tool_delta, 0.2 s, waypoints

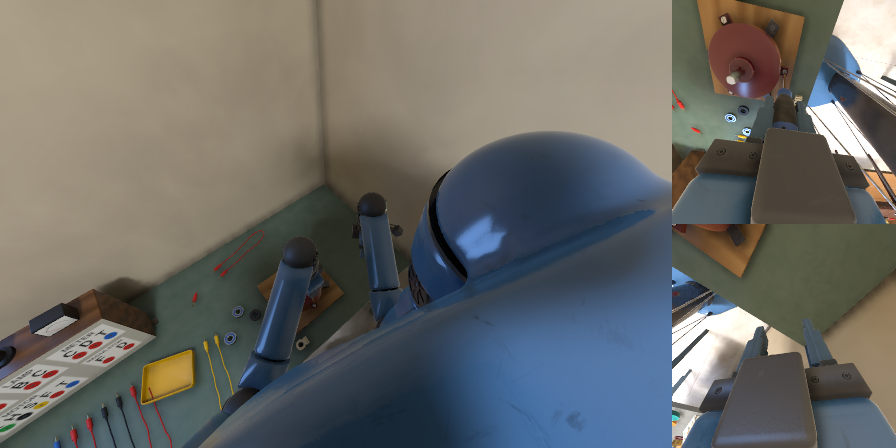R 96 750 417, 0 100 0, 4 0 100, 52. L -78 722 264, 0 100 0, 64 0 -77, 30. Base. Camera 951, 0 83 56, 100 0 0

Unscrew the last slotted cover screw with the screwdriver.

R500500500 L499500512500500500490 B500500500
